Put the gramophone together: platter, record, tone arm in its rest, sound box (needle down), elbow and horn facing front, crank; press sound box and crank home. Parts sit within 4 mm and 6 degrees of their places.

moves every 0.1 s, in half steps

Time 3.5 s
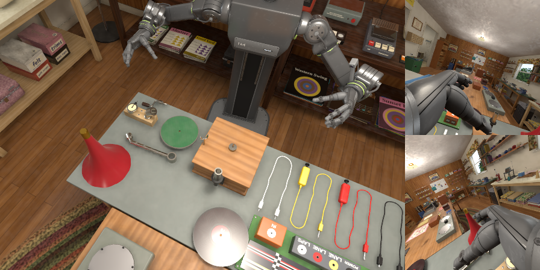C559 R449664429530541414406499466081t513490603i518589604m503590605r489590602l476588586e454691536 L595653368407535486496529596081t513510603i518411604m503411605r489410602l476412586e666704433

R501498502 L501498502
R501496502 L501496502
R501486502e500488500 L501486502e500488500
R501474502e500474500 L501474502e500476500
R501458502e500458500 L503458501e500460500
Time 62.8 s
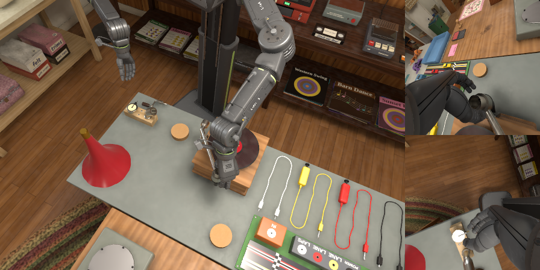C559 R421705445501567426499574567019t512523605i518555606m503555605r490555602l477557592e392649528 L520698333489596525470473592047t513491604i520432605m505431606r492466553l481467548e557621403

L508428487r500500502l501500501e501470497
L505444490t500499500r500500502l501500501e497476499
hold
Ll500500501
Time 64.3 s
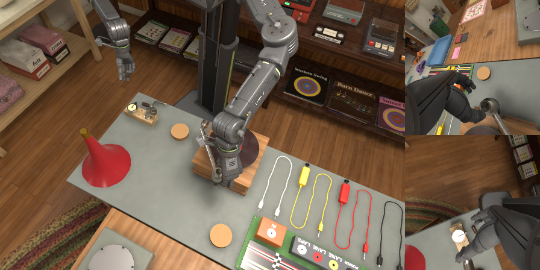C559 R421705445501567426499574567077t513495605i520583606m505584607r491532566l483532566e392649528 L521690331489596525470473592046t513490604i520432605m505431606r492466556l482467549e558616403

Rr500501493l500500484
Rr500500498l501500496
Rt500499500m500501500r501500498l501500498
Rl500500499
Rl500501498
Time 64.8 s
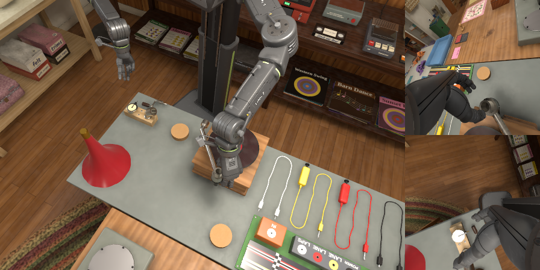C559 R421705445501567426499574567081t513489603i520586605m506590605r492533556l482532551e392649528 L521690331489596525470473592046t513490604i520432605m505431606r492466556l482467549e558616403

Rl500500499
Rl500500499
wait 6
R501498504498508494500t500510501i500497500m500496500e497492497 L498494507493506505500t500495500i500505500m500505500l501501501
R504498505498518488500i500491500m500490500e494486500 L498490511484512510500
R509500507496528482500t500509501i500491500m500488500e492482501 L494484519476518515500t500495500i500505500m500506500
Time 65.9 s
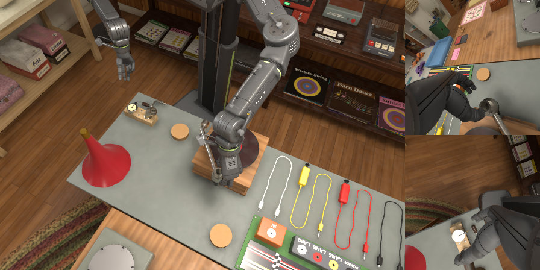C559 R421705445500566425503575566075t513496604i519582607m505585605r492533556l482532550e391648528 L521690331488597523473475593039t513487604i520435605m505435606r492466556l482467550e560616403

R513502508496536478500t500503501i500497500m500501500e492484501 L490480527470522517500t500496500i500505500m500506500
R517506507497540473500t500518500i500498500m500494500r500500499l500501499e495494504 L485476535466524518500t500496500i500505500m500506500
R519508506498542471500t500503500i500500499m500498500r499500500l500501500 L479476542464526519500t500496500i500505500m500506500
R518510504498542471500t500510500i500497500m500494500r500500499 L476474547462528520500t500496500i500505500m500506500
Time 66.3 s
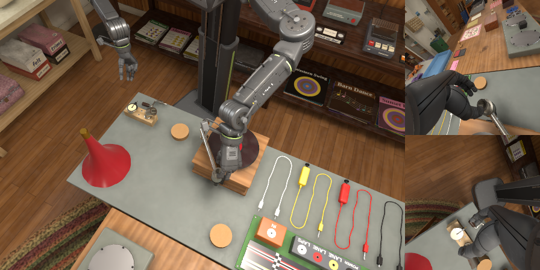C559 R423706446493566425525574562056t513509605i519576606m505578606r492533555l482533549e390647528 L519687334482598508486490598029t513482604i520441605m505442606r492466556l482468550e572616408

R518510502500542470500t500493499i501500499m500499499r500500501l500500501 L475474549462530520500t500496500i500505500m500506500
R517512500501542472500m500499500 L474472552462530520500t500496500i500505500m500506500
R516510498503542471500 L475470554462530518500t500496500i500505500m500506500
R518510496503542471500t500497500i500501500 L475468556463530515500t500496500i500505500m500506500
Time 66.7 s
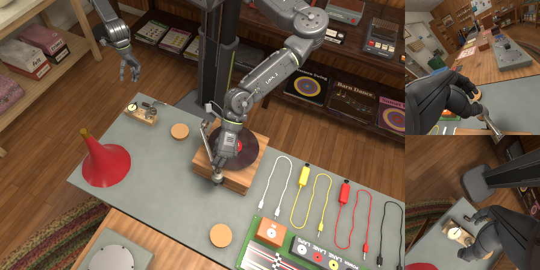C559 R426707446486568428550568554061t513503604i520576605m505577605r492533556l482533550e392650530 L515683341472596491502510600018t513478604i520447605m505449606r492466556l482468550e582617414

R515510495504542471500 L473466556462530513500t500496500i500505500m500506499
R515510495505542473500 L473466556462530512500t500495500i500505500m500506499
R513510493507540472500 L476466557462530512500t499495500i500505500m500506500
R512510492507540472500 L478464557461532510500t499495500i500505500m500504500
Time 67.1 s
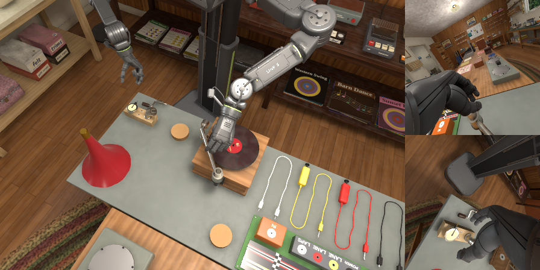C559 R428709445481572433570557542063t513502604i520577605m505577606r492533556l482533550e394654530 L510678349464590477516530594006t513473605i520453605m505456605r492466556l482468550e589619420

R509508490507542472500 L479462559462532507500t500495500i500505500
R509506488507542472500 L481458560463534505500t500495500i500504500
R509506488510542473500 L481456560465534502500t500495500
R506506487510542473500 L483454559466536499500t500495500
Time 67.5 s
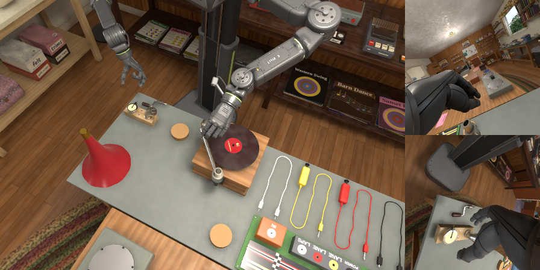C559 R429711443479577440584546529063t513502604i520577605m505577606r492533556l482533550e395656529 L507672356457584468528547584000t513468605i520457606m505458605r492466556l482468550e594619425

R503506486510542475500 L485450559465538498500t500494498i499504499m500503499r500500499
R503506484510542475500 L487446560468540494500t502483493i497509496m499508496r500500498l500500498
R503506484510542475500 L488440562469540492500i497508497r500500497
R501506485510542475500 L488434566475542490500t501488496i498505498m499505497l501500498
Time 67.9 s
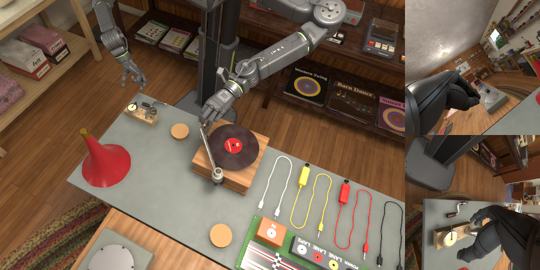C559 R430712441477584451595531509063t513502604i520577605m505577606r492533556l482533550e398659528 L505664365451579462547560565000t513464604i519459605m506459605r492466554l482467549e599619431

R500504483512544474500 L487430571479542488500t500497499i500502499m499501499r500500498l501500498
R498504482513544476500 L484432569485538488500t500498499i501501499m499500499r500500498l501500498
R498504482513544476500 L483438566490530489500t500498499m499500500r500500498l500500498
R496506482513542476500 L485456548495520491500m500501500r500499499l500499499
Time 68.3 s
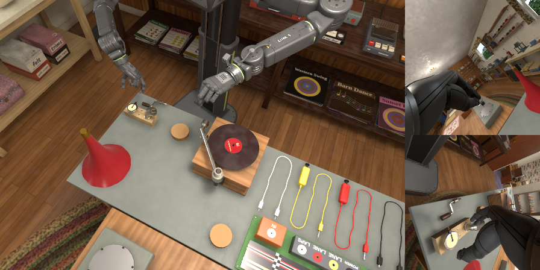C559 R430713438479590463598518488063t513502604i520577605m505577606r492533556l482533550e400661526 L502654376449578464562562548000t512466604i520460605m505459605r492466552l483467547e603615436

R495504480511542477500 Lt501496499r500499499
R493504481512544479500 Ll500499500
R493506481514544480500 Lm500502499
R493506481514544480500e509502484
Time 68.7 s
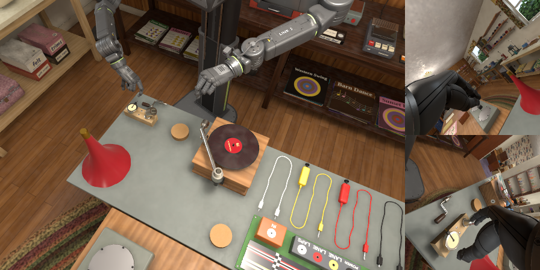C559 R429714435482595474594508466063t513502604i520577605m505577606r492533556l482533550e402663524 L501651379449579466566561544000t512466604i520460605m505459605r492466551l482466546e603611437

R493508481514544480500
R489510483514544480500
R489510483514544480500 Lt500496498
R489512483512546481500
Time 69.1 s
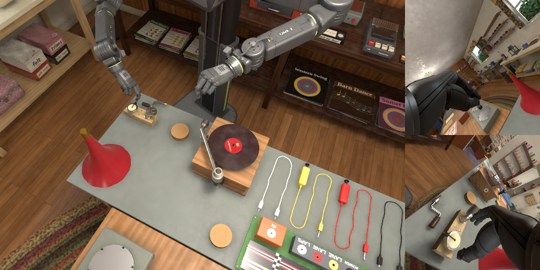C559 R428716432488598485584502445063t513502604i520577605m505577606r492533556l482533550e403663522 L501651379449579466566561544000t512466604i520460605m505459605r492466551l482466546e603611437

R490514484513546483500e519516489
R491520486514546485500e520518491
R493522487514544485500
R493524492512540485500
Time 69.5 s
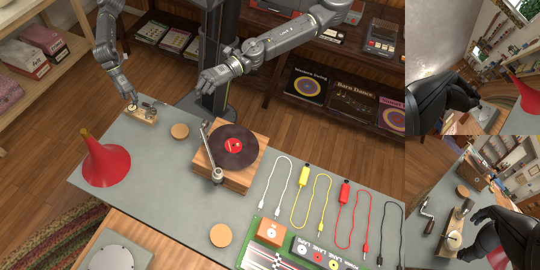C559 R427719430495600495568500427063t513502604i520577605m505577606r492533556l482533550e406666520 L501651379449579466566561544000t512466604i520460605m505459605r492466551l482466546e603611437

R496524495510534488500
R497518497508524493500
hold
hold
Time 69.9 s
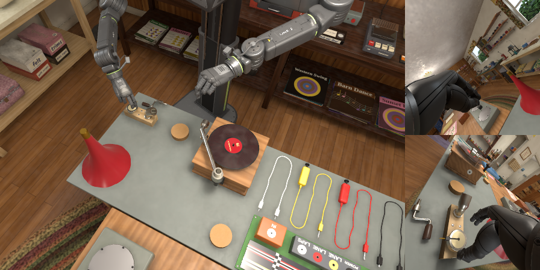C559 R427722429500600501556501417063t513502604i520577605m505577606r492533556l482533550e408667520 L501651379449579466566561544000t512466604i520460605m505459605r492466551l482466546e603611437

hold
hold
R499498504
hold
L501498502
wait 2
L501498502
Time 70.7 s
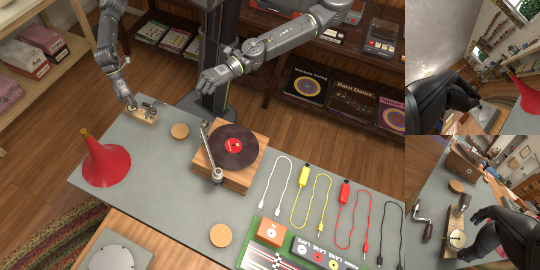C559 R427722429500600501555501417063t513502604i520577605m505577606r492533556l482533550e408667520 L501651379449579466566561544000t512466604i520460605m505459605r492466551l482466546e603611437

hold
hold
R499518503
R499536503
R501552502 Lt501496499
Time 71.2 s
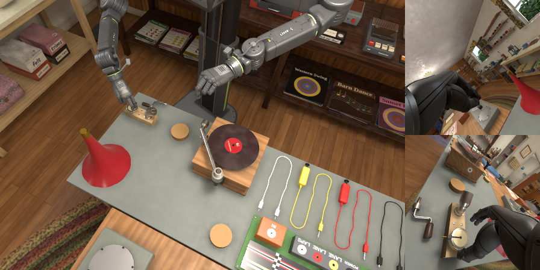C559 R426725429500600501555501417063t513502604i520577605m505577606r492533556l482533550e408668520 L501651379449579466566561544000t512466604i520460605m505459605r492466551l482466546e603611437

R501556502
R501552504
R499544504
R501528504
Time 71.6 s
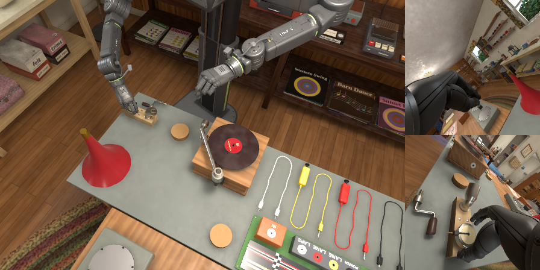C559 R426734429500600501555501417063t513502604i520577605m505577606r492533556l482533550e412670518 L501651379449579466566561544000t512466604i520460605m505459605r492466551l482466546e603611437

hold
hold
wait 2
Rt500503500i500497500m500497500
Rt500506500i500495500m500495500
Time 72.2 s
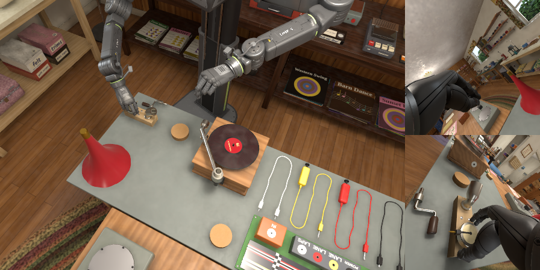C559 R427735429500600501555501417060t513503604i520575605m505575606r492533556l482533550e412670518 L501651379449579466566561544000t512466604i520460605m505459605r492466551l482466546e603611437

Ri500495500
Rt500505500i500495500m500495500
Rt500505500i500495500m500495500 Lt501495499i499500500
Rt500505500i500495500m500495500
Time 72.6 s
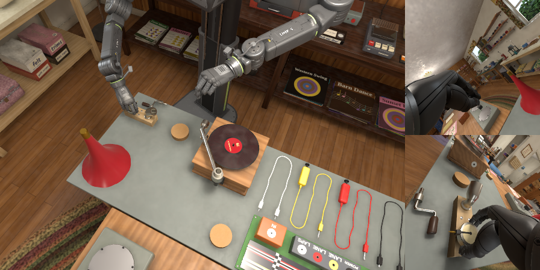C559 R427735429500600501555501417047t513509604i520569605m505569606r492533556l482533550e412670518 L501651379449579466566561544000t512466604i520460605m505459605r492466551l482466546e603611437

Rt500505500i500495500m500495500
Rt500499500i500499500m500499500
Rt500510499i499496500m500495499r500501499l500500499 Li500501499
Rt501521497i499491499m500491498r500500497l500500498
R499496503t502529493i499487498m500487496l501500498 Lt500496498
R499480503t502527494l501500498
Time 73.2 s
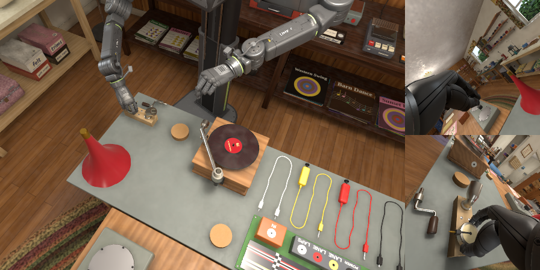C559 R426735429500600501555501417042t513512604i520567605m505567605r492533553l482533548e412670518 L501651379449579466566561544000t512466604i519460605m505459605r492466551l482466546e603611437

R501460502t502528493i499485497m499485496r500500498l501501498
R501444502r500500498 Lt501496499
R501440502r500500498l500500498
R501454504r500500498l500500498
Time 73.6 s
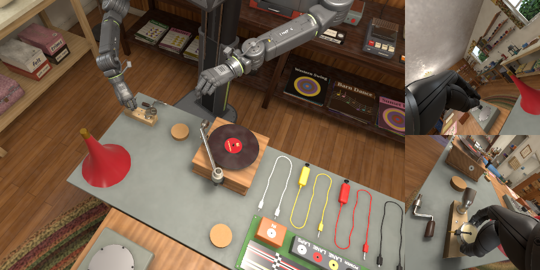C559 R427727429500600501555501417042t513512605i521566605m505566605r492533551l482534546e410669519 L501651379449579466566561544000t512466604i519461605m505459605r492466551l482466546e603611437

R499472503 Li501499500
Rr500500498l500500498
hold
hold
Ri498486498r500501499l500501499
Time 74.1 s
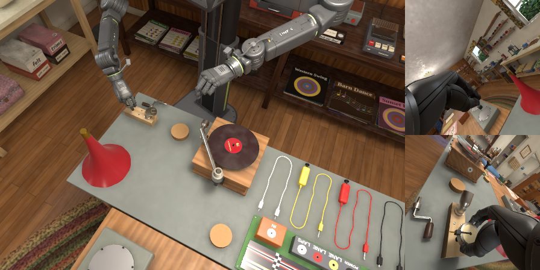C559 R426725429500600501555501417042t513512605i521566605m505566605r492533549l482534544e409668520 L501651378449579466566561544000t512466604i520461605m505459605r492466551l482466546e603611437

R499496504498500501500
R501484508492498503500
R498472513484496508500r499501499l500501499
R497472522472492512500
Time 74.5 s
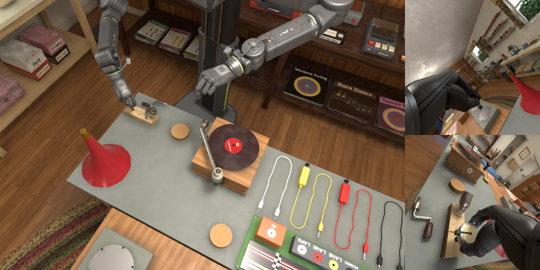C559 R426724429499600499556500417042t513512605i520566605m504566605r492534548l482535543e408668521 L501651378449579466566561544000t512466604i520461605m505459605r492466551l482466546e603611437

R494482532464490517500
R492496543458490519500
R490506550454490521500m501486496r500501499
R490514557452492521500
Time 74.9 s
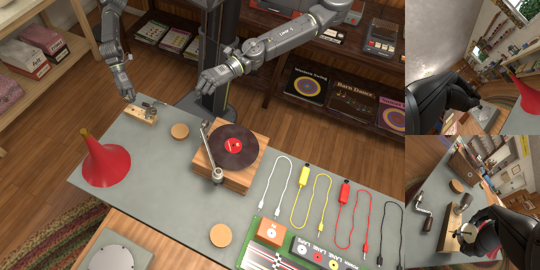C559 R425721433491598481560490421042t513512605i520566605m504566605r491535548l482535543e406670534 L501651379449579466566561544000t512466604i520461605m505459605r492466551l482466546e603611437

R490520561450494520500
R490524567450496520500
R490526572450498520500
R489524576452500519500
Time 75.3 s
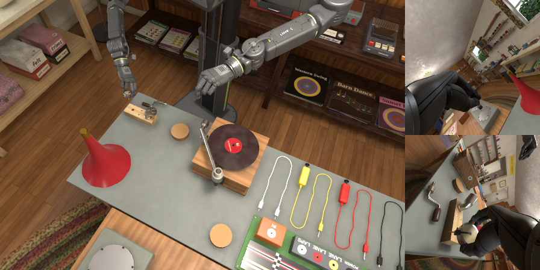C559 R423724441482588455564476427042t513512605i520566605m506566605r491536547l482535543e406672550 L501651379449579466566561544000t512466604i520461605m505459605r492466551l482466546e603611437

R490522580451502518500
R489518582451506518500
R491512588451508518500e502482571
R493504592451512518500
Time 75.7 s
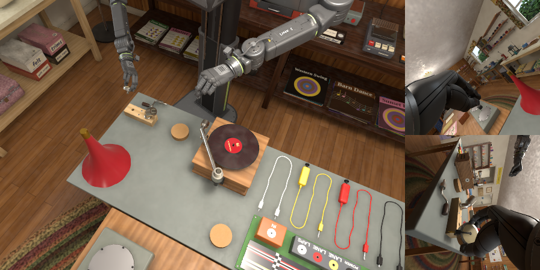C559 R421728454472569433566463435042t513512605i520566605m506566605r491536547l482535543e406669562 L501651379449579466566561544000t512466604i520460605m505459605r492466551l482466546e603611436

R496496595451514518500
R499486598453518517500
R500478600455524516500
R502464601457528517500
